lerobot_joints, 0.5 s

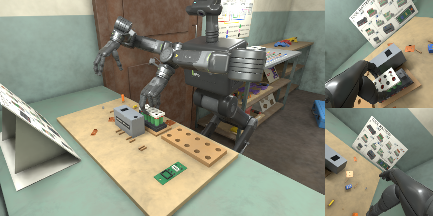R joints 122 64 -85 117 -100 85 -128, 488 -269 211, 0 0 -100, 100 0 0, 96, tips 15 -12 123, 21 106 124, 4 106 125, -13 107 122, -28 104 102. L joints 113 24 -95 115 65 -87 93, 477 19 100, -2 1 -100, -100 1 2, 42, tips 15 -15 125, 23 -73 125, 6 -72 125, -10 -42 56, -22 -42 51. Torso joints 178. Base. Camera 952 608 468, -61 -67 -43, -74 68 -1
{"right_j1.pos": 121.8, "right_j2.pos": 64.4, "right_j3.pos": -85.0, "right_j4.pos": 116.8, "right_j5.pos": -99.6, "right_j6.pos": 85.4, "right_j7.pos": -127.6, "right_grip.pos": 100, "right_thumb_x.pos": 15.0, "right_thumb_y.pos": -12.0, "right_thumb_z.pos": 123.1, "right_index_x.pos": 21.1, "right_index_y.pos": 105.6, "right_index_z.pos": 124.2, "right_middle_x.pos": 4.0, "right_middle_y.pos": 106.3, "right_middle_z.pos": 125.3, "right_ring_x.pos": -12.5, "right_ring_y.pos": 106.7, "right_ring_z.pos": 121.6, "right_little_x.pos": -28.1, "right_little_y.pos": 104.4, "right_little_z.pos": 102.2, "left_j1.pos": 113.4, "left_j2.pos": 23.7, "left_j3.pos": -95.0, "left_j4.pos": 115.4, "left_j5.pos": 65.4, "left_j6.pos": -86.7, "left_j7.pos": 92.6, "left_grip.pos": 44, "left_thumb_x.pos": 15.3, "left_thumb_y.pos": -15.4, "left_thumb_z.pos": 124.5, "left_index_x.pos": 23.3, "left_index_y.pos": -72.6, "left_index_z.pos": 125.2, "left_middle_x.pos": 5.9, "left_middle_y.pos": -72.4, "left_middle_z.pos": 125.0, "left_ring_x.pos": -10.4, "left_ring_y.pos": -42.2, "left_ring_z.pos": 56.2, "left_little_x.pos": -22.0, "left_little_y.pos": -41.8, "left_little_z.pos": 50.7, "t1.pos": 177.9, "forward.pos": 0.0, "left.pos": 0.0, "turn_left.pos": 0.0}

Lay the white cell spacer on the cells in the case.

{"right_j1.pos": 121.8, "right_j2.pos": 64.4, "right_j3.pos": -85.0, "right_j4.pos": 116.8, "right_j5.pos": -99.6, "right_j6.pos": 85.4, "right_j7.pos": -127.6, "right_grip.pos": 100, "right_thumb_x.pos": 14.9, "right_thumb_y.pos": -12.0, "right_thumb_z.pos": 123.1, "right_index_x.pos": 21.1, "right_index_y.pos": 105.6, "right_index_z.pos": 124.3, "right_middle_x.pos": 3.9, "right_middle_y.pos": 106.3, "right_middle_z.pos": 125.3, "right_ring_x.pos": -12.6, "right_ring_y.pos": 106.7, "right_ring_z.pos": 121.6, "right_little_x.pos": -28.2, "right_little_y.pos": 104.3, "right_little_z.pos": 102.2, "left_j1.pos": 112.8, "left_j2.pos": 23.7, "left_j3.pos": -95.4, "left_j4.pos": 115.6, "left_j5.pos": 64.5, "left_j6.pos": -86.4, "left_j7.pos": 92.9, "left_grip.pos": 29, "left_thumb_x.pos": 16.2, "left_thumb_y.pos": -30.7, "left_thumb_z.pos": 122.2, "left_index_x.pos": 22.8, "left_index_y.pos": -65.8, "left_index_z.pos": 124.5, "left_middle_x.pos": 6.4, "left_middle_y.pos": -65.2, "left_middle_z.pos": 123.1, "left_ring_x.pos": -10.6, "left_ring_y.pos": -42.4, "left_ring_z.pos": 56.0, "left_little_x.pos": -21.3, "left_little_y.pos": -40.9, "left_little_z.pos": 51.1, "t1.pos": 177.9, "forward.pos": -0.1, "left.pos": 0.0, "turn_left.pos": 0.0}
